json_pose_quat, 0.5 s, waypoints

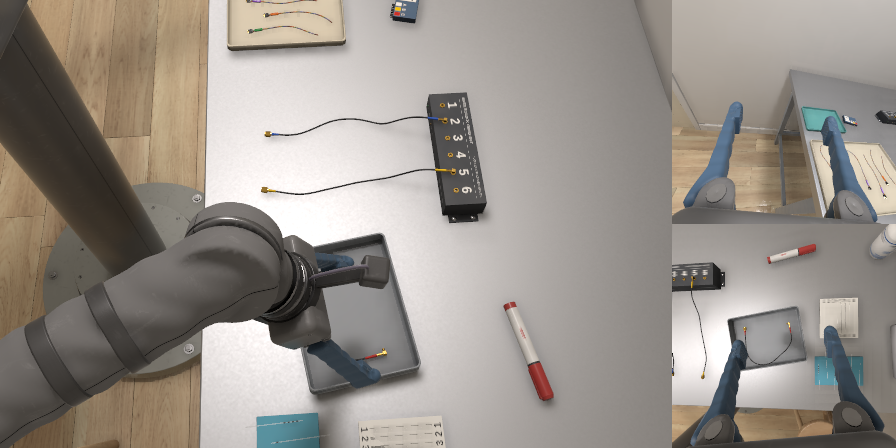R 576 -326 158, 40 16 -90, 36 -93 0, 121. L 314 607 195, 93 6 -36, 9 -99 8, 124. Camera 596 -557 896, -7 42 -90, 99 16 0
{"right": {"position": [0.576, -0.326, 0.158], "rotation": [0.041, -0.959, -0.178, -0.214], "gripper": 0.121}, "left": {"position": [0.314, 0.607, 0.195], "rotation": [0.006, 0.822, 0.061, 0.566], "gripper": 0.124}}

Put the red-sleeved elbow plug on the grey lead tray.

{"right": {"position": [0.571, -0.328, 0.164], "rotation": [0.042, -0.960, -0.179, -0.211]}}
